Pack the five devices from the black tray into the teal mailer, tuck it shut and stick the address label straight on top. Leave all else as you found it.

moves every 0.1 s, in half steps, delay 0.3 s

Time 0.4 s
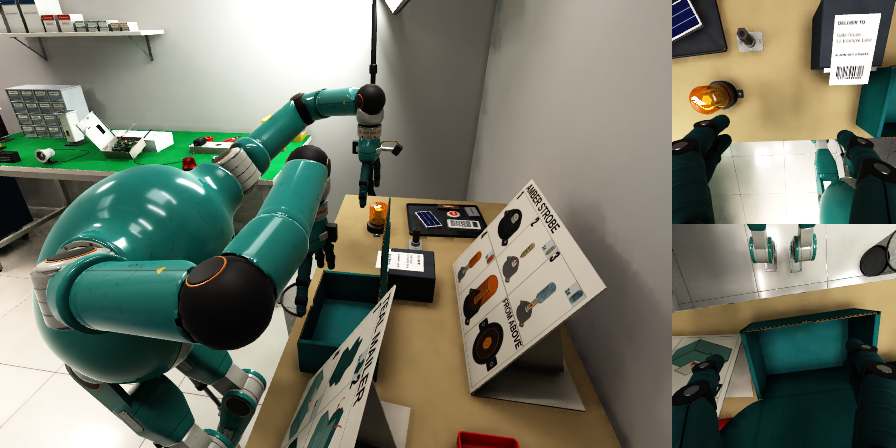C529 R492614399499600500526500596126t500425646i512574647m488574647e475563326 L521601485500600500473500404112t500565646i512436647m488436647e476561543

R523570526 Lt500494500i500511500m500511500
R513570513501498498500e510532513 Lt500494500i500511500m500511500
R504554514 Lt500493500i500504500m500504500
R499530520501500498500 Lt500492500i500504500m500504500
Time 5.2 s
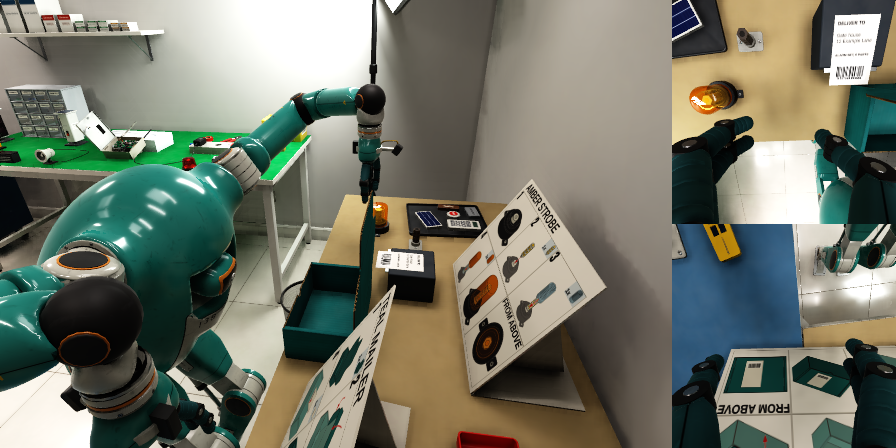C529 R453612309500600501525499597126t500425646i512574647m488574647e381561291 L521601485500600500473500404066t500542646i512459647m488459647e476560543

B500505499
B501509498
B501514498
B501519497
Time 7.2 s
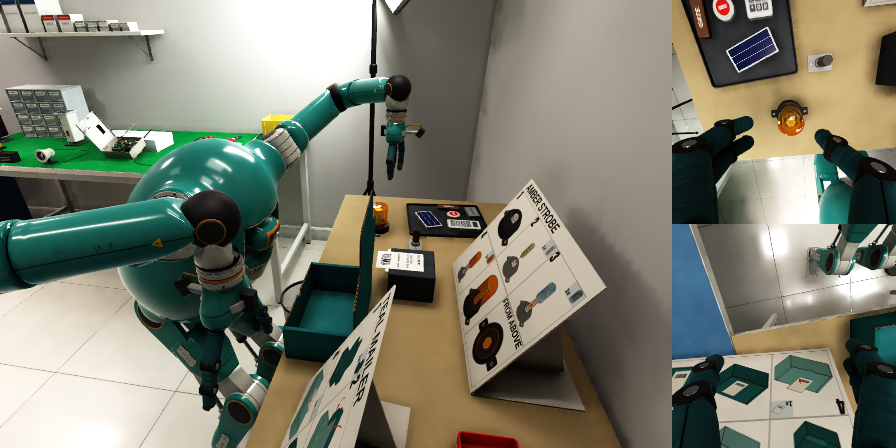C529 R464612354500600500531500595126t500425646i512574647m488574647e391561339 L544602526500600500467500406066t500542646i512459647m488459647e501560584

B501516497
B501512498
B501507499
hold
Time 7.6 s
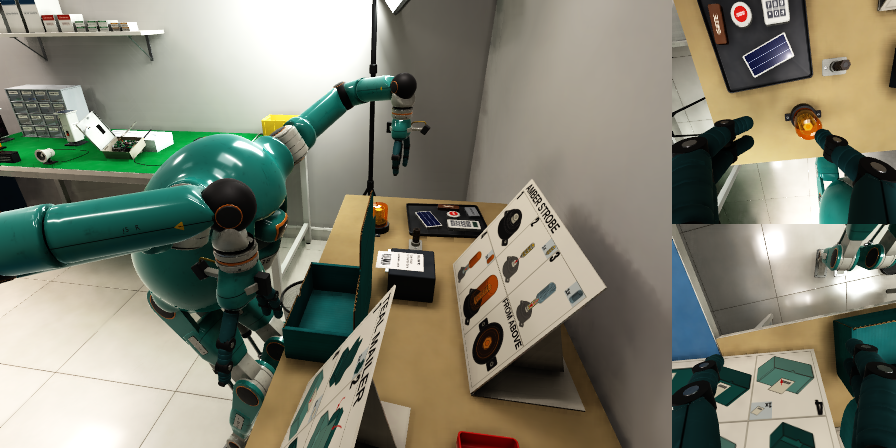C529 R467612364500600500533500595126t500425646i512574647m488574647e394561351 L549602534500600500466500406066t500542646i512459647m488459647e507560595

hold
R498500499
hold
hold
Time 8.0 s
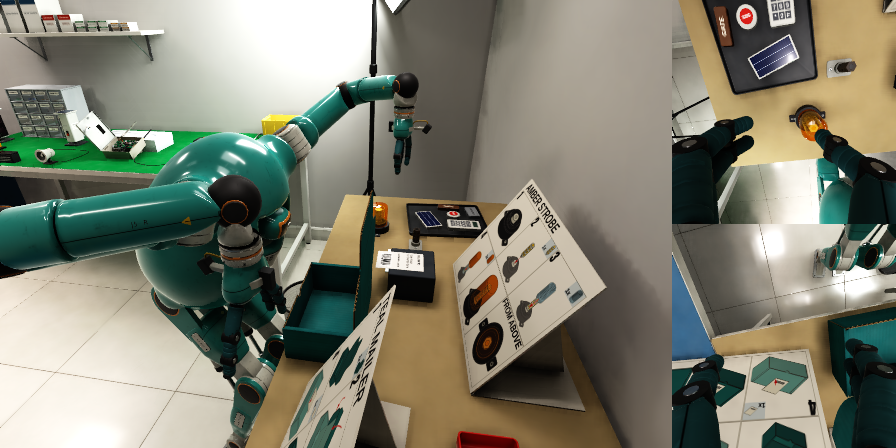C529 R467612365500600500533500594126t500425646i512574647m488574647e394561353 L550602535500600500466500406066t500542646i512459647m488459647e508560596

hold
hold
L508512499500510500500
L520528501500524500500
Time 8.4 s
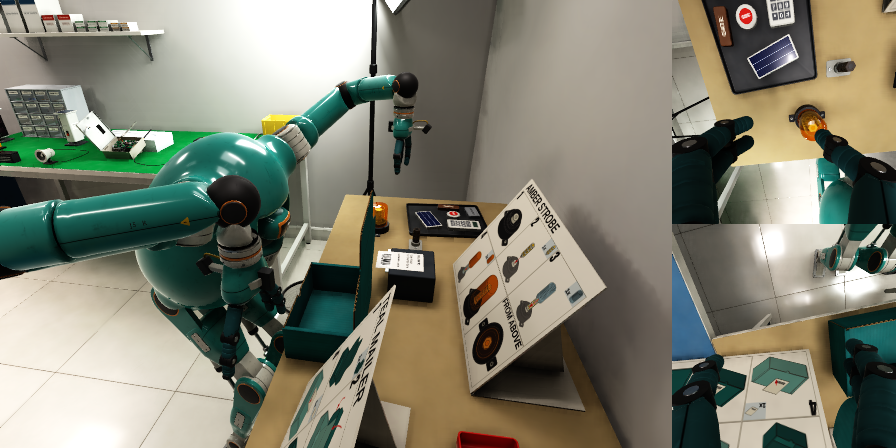C529 R467612365500600500533500594126t500425646i512574647m488574647e394561353 L550602535500600500466500406066t500542646i512459647m488459647e508560596

L533546501500538500500
L542558503501550498500
L547564502501556498500
L547566502500556500500
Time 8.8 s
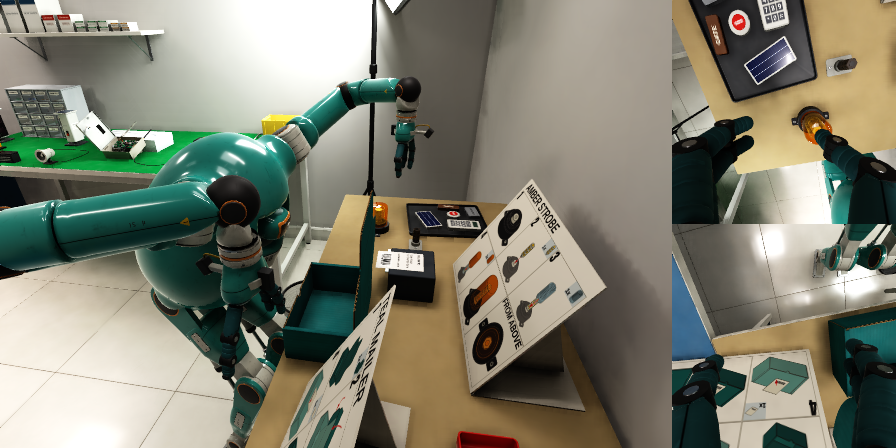C529 R467612365500600500533500594126t500425646i512574647m488574647e394561353 L553606535500600500454500411066t500542646i512459647m488459647e509561596

L549568503500558500500
L550568502500558497500
L547564502500556497500
L543560501501552498500e525504479
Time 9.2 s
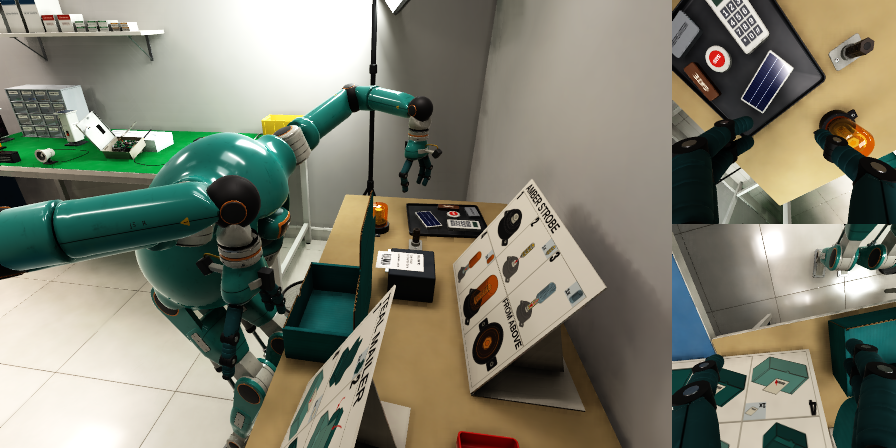C529 R467612365500600500533500594126t500425646i512574647m488574647e394561353 L563620535500600500422500437066t500542646i512459647m488459647e513562593

L533548501501542498500
L526532500500530497500
L512518502500516500500
L504504501
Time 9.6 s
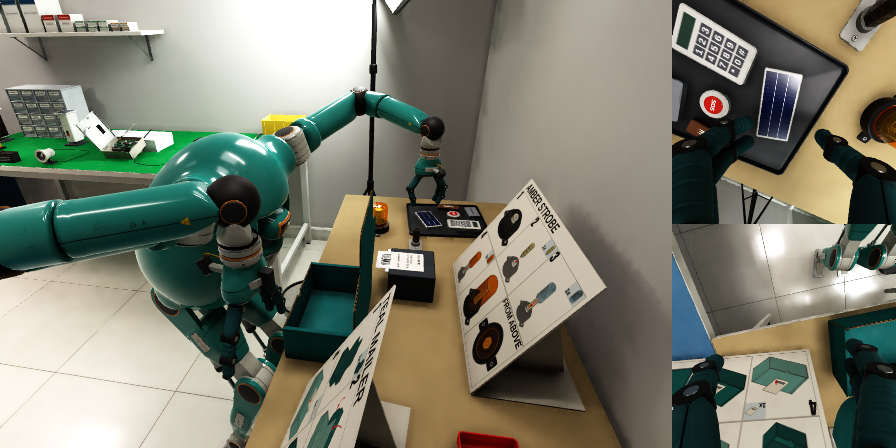C529 R467612365500600500533500594126t500425646i512574647m488574647e394561353 L573634536501600501404501473066t500542646i512459647m488459647e519564589

hold
hold
L497514497
L495530496
L497534497
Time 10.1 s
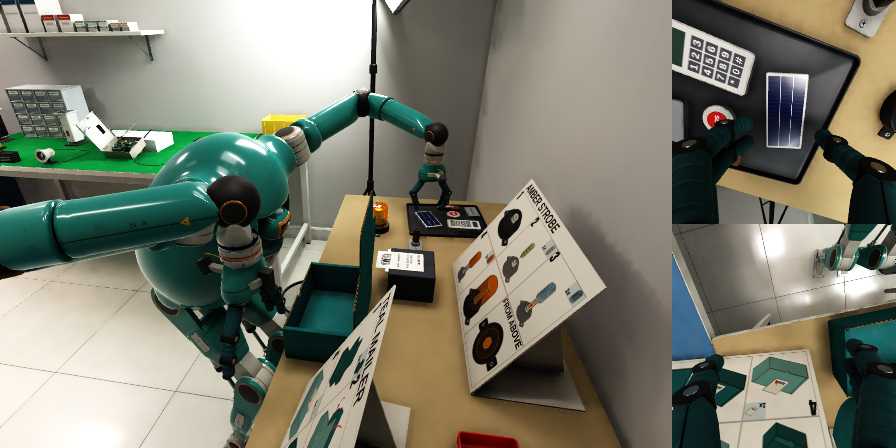C529 R467612365500600500533500594126t500425646i512574647m488574647e394561353 L575637536501600501401501484066t500542646i512459647m488459647e521565587

L500530497
L500530500
L500526500
L500514500
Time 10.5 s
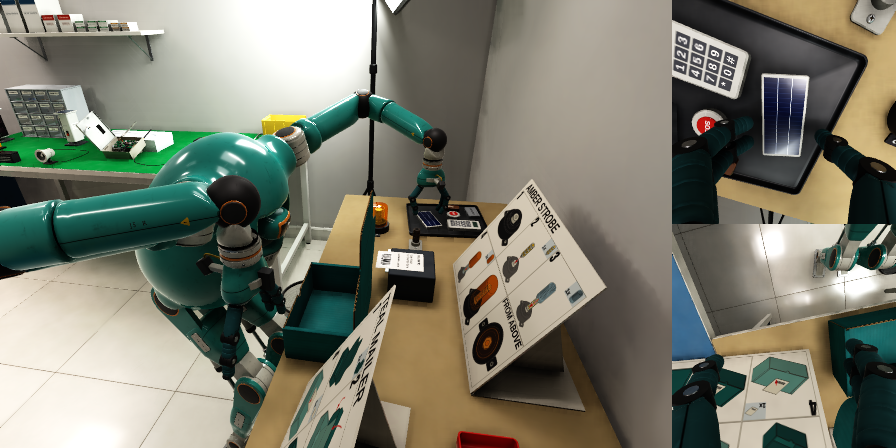C529 R467612365500600500533500594126t500425646i512574647m488574647e394561353 L575642535501600501401501483066t500542646i512459647m488459647e522566586

L500504500
hold
Lt500492500i500508500m500508500
Lt500498500i500501500m500501500
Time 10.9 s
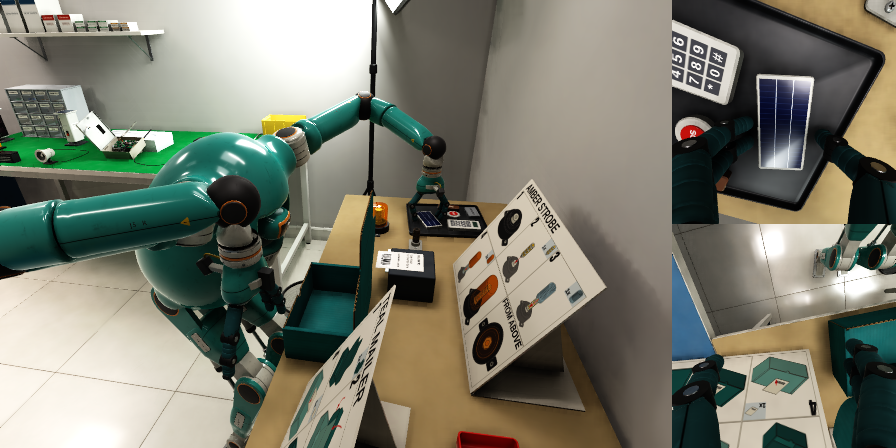C529 R467612365500600500533500594126t500425646i512574647m488574647e394561353 L575647535501600501401501483066t500542646i512459647m488459647e523567586

Lt500494499i500504500m500504500
Lt500490498i500508499m500508499
Lt500488498i500510499m500510499
Lt500489498i500510499m500510499
Lt500489498i500509499m500509499
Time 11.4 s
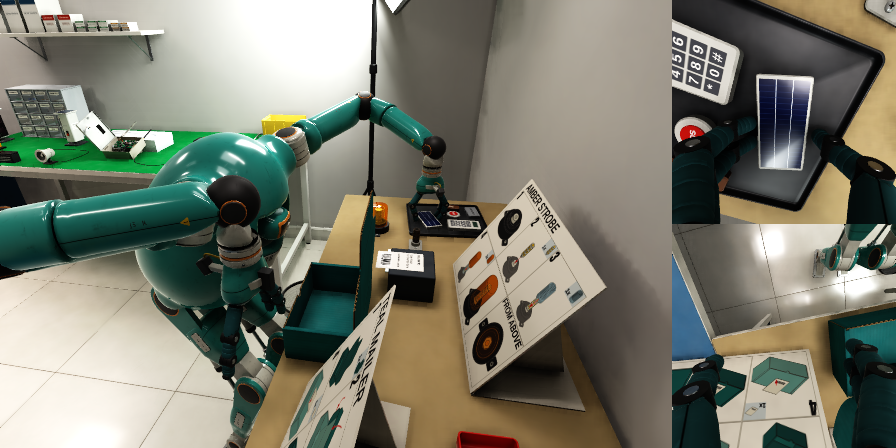C529 R467612365500600500533500594126t500425646i512574647m488574647e394561353 L575647535501600500401501483059t500538646i512463647m488463647e523568586

Li500509499
hold
L500502500
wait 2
L498484499
L497462497
L492436491
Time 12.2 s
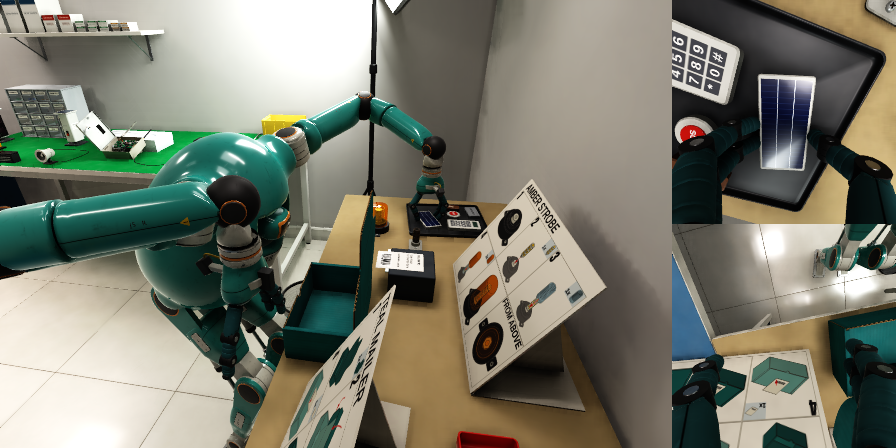C529 R467612365500600500533500594126t500425646i512574647m488574647e394561353 L575647535501600500401501483049t500534645i512467647m488467646e523568586

L484418485
L472410475500496500500
L458412466500490500500
L440438454500484500500e490476500
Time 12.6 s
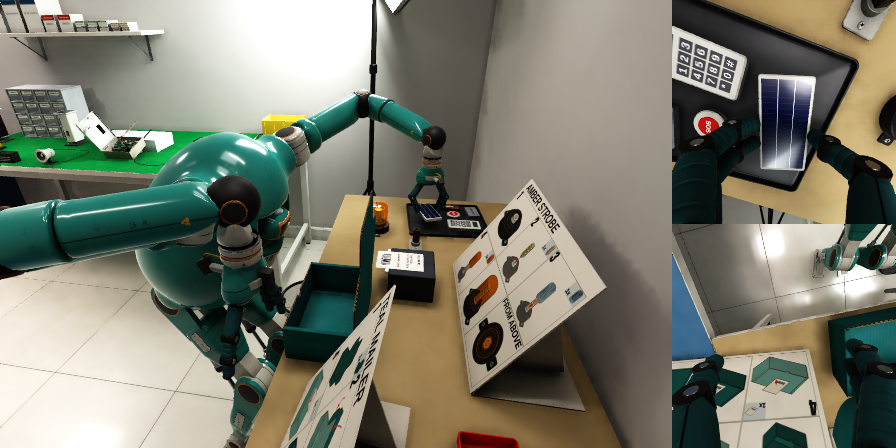C529 R467612365500600500533500594126t500425646i512574647m488574647e394561353 L574637534501600500401501483049t500534645i512467647m488467646e522566587

L422466444500476500500
L411486438499472502500
L409494437499472502500
L412496437500470500500
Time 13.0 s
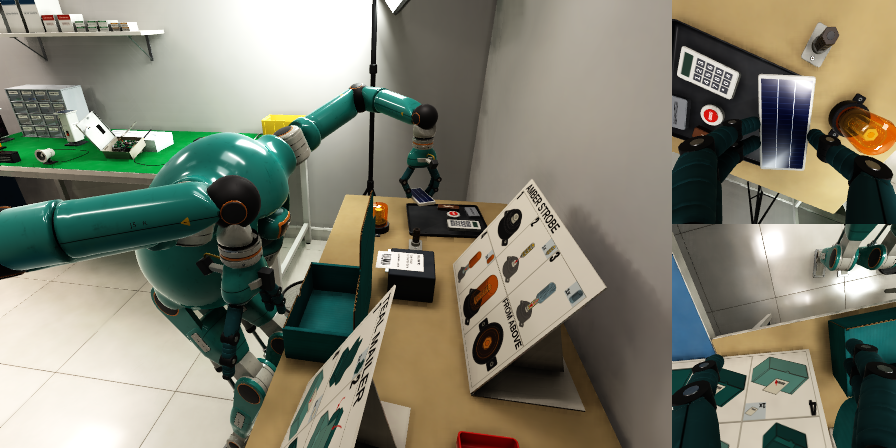C529 R467612365500600500533500594126t500425646i512574647m488574647e394561353 L562621525502600500403502474049t500534645i512467647m488467646e519561588

L411498438500470503500e518478468
L409498437499470502500e521476461
L409498437499470502500e525474453
L411498438499470502500e527468442
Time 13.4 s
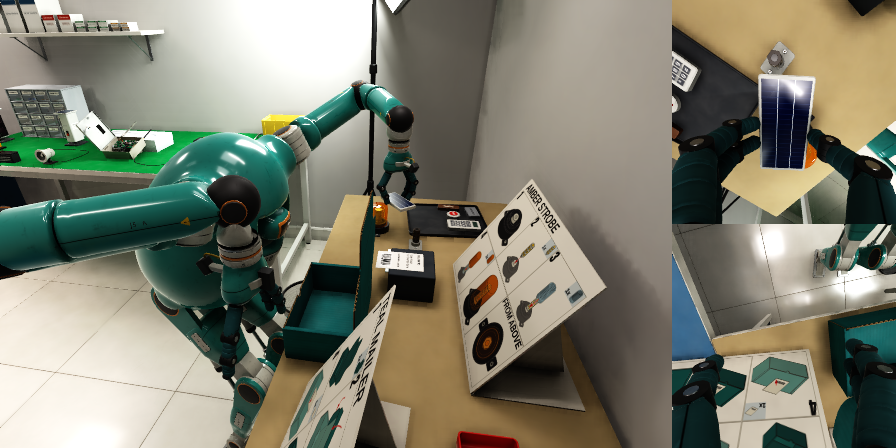C529 R467612365500600500533500594126t500425646i512574647m488574647e394561353 L540620510502600501413502451049t500534645i512467647m488467646e522557583

L412498437499470502500e525462430
L413498435499470502500
L415498434499470502500
L422500424499470502500
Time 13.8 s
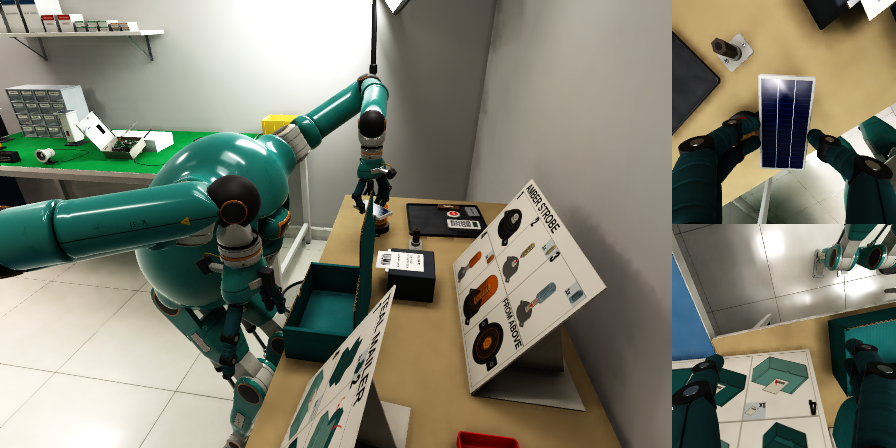C529 R467612365500600500533500594126t500425646i512574647m488574647e394561353 L522619498502600501424502435049t500534645i512467647m488467646e526552574

L434502413499470502500e510460377
L449502404499472502500e499464373
L462504400499472502500e494480377
L477506394499474502500e491492384
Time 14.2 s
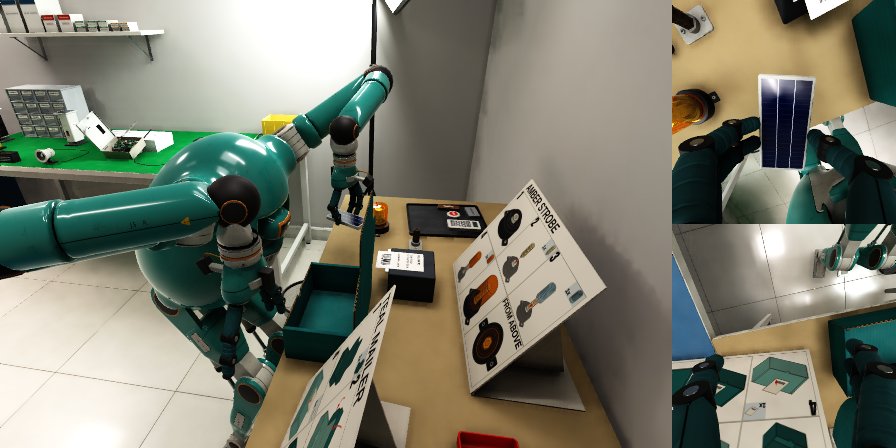C529 R467612365500600500533500594126t500425646i512574647m488574647e394561353 L504620483501600501441502420049t500534645i512467647m488467646e531544553

L489508393500478500500e486498393
L494508393498478499500e481504400
L496508391497478500500e479510406
L496506391497478500500
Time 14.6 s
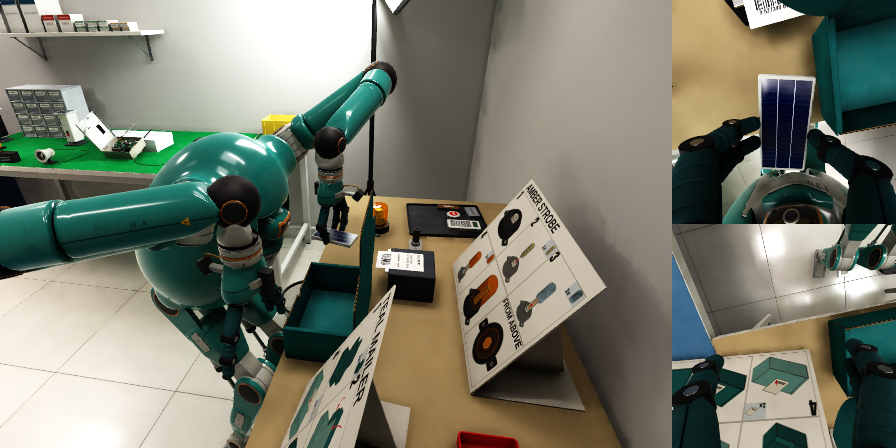C529 R467612365500600500533500594126t500425646i512574647m488574647e394561353 L496621457500600502460502408049t500534645i512467647m488467646e529538519

L495508395498478499500
L496508412498482499500
L497504433498486499500
L500500464
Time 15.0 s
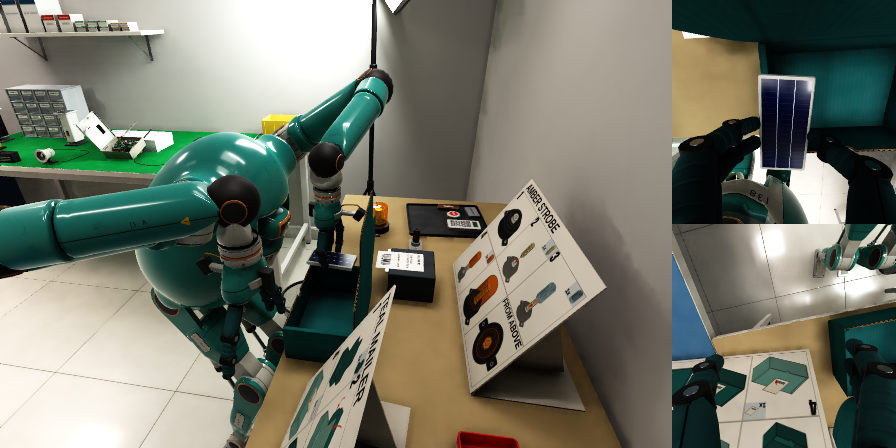C529 R467612365500600500533500594126t500425646i512574647m488574647e394560353 L495623436500600502474502403049t500534645i512467647m488467646e525540503

hold
L500500500
hold
L500502500
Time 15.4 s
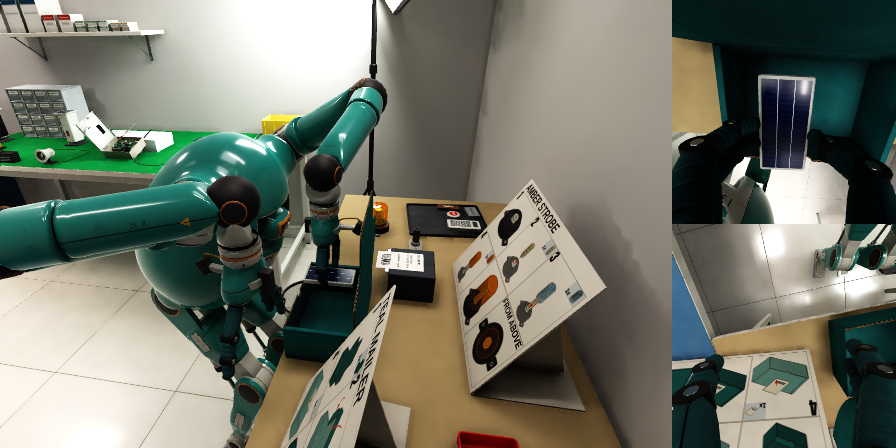C529 R467612365500600500533500594126t500425646i512574647m488574647e394560353 L494624424500600502482502402049t500534645i512467647m488467646e520544490

L503520503
L506544505
L509568505
L509582505e510534485
